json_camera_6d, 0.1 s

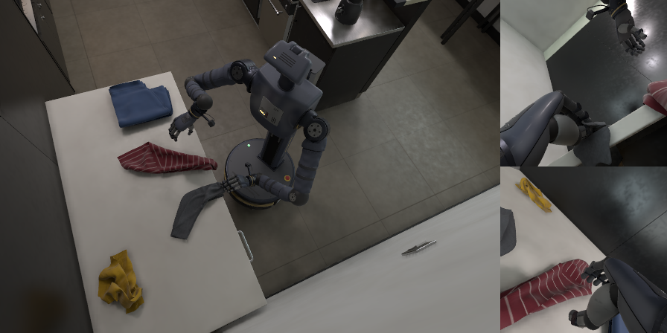R -333 -151 1454, -27 46 85, -79 39 -46, 61, tips 15 9 124, 21 85 126, 4 85 125, -13 86 122, -28 88 109. L -139 97 1546, -92 38 -9, 5 35 93, 0, tips 17 -42 124, 22 -54 126, 5 -50 124, -13 -51 121, -28 -55 110. Base. Camera 2252, 11 -41 -90
{"right": {"position": [-0.333, -0.151, 1.454], "rotation": [0.545, 0.797, -0.261, -0.794, 0.392, -0.465], "gripper": 0.061, "thumb": [0.015, 0.009, 0.124], "index": [0.021, 0.085, 0.126], "middle": [0.004, 0.085, 0.125], "ring": [-0.013, 0.086, 0.122], "little": [-0.028, 0.088, 0.109]}, "left": {"position": [-0.139, 0.097, 1.546], "rotation": [-0.390, -0.854, 0.344, 0.051, 0.352, 0.934], "gripper": 0.000, "thumb": [0.017, -0.042, 0.124], "index": [0.022, -0.054, 0.126], "middle": [0.005, -0.050, 0.124], "ring": [-0.013, -0.051, 0.121], "little": [-0.028, -0.055, 0.110]}, "base": [0.000, 0.000, 0.000]}

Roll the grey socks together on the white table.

{"right": {"position": [-0.333, -0.151, 1.454], "rotation": [0.545, 0.796, -0.261, -0.794, 0.392, -0.465], "gripper": 0.061, "thumb": [0.015, 0.009, 0.124], "index": [0.021, 0.085, 0.126], "middle": [0.004, 0.085, 0.125], "ring": [-0.013, 0.086, 0.122], "little": [-0.028, 0.087, 0.109]}, "left": {"position": [-0.137, 0.099, 1.549], "rotation": [-0.390, -0.854, 0.344, 0.051, 0.352, 0.934], "gripper": 0.015, "thumb": [0.015, -0.033, 0.124], "index": [0.021, -0.061, 0.125], "middle": [0.004, -0.062, 0.125], "ring": [-0.013, -0.060, 0.122], "little": [-0.028, -0.062, 0.109]}, "base": [0.000, 0.000, 0.000]}
